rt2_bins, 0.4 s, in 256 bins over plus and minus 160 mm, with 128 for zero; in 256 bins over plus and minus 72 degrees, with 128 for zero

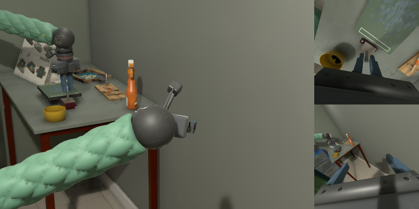R 817 -335 243, 34 90 -27, 91 -39 -13, 110. L 584 543 84, 0 -1 -100, 81 59 0, 18. Base. Camera 584 -1394 639, 18 93 -31, 98 -19 -1

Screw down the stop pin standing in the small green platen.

0 128 128 128 128 128 128 0 128 128 128 128 128 136 213 128 128 128
